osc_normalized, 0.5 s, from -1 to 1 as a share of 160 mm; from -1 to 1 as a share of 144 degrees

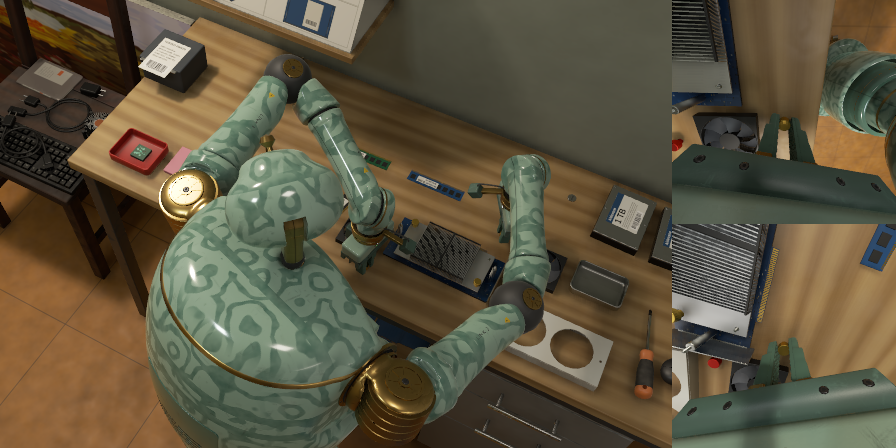R 643 -81 36, 0 0 -100, 67 75 0, 15. L 368 66 39, -1 0 -100, -99 -11 1, 15. Base. Camera -265 -467 1419, 40 39 -83, 73 -69 2

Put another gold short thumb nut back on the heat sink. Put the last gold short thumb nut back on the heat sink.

[-0.146, -0.038, 0.127, 0.000, -0.001, 0.379, 0.83, 0.243, -0.042, 0.099, 0.004, -0.003, 0.383, 0.83, 0.000, 0.000, 0.000]
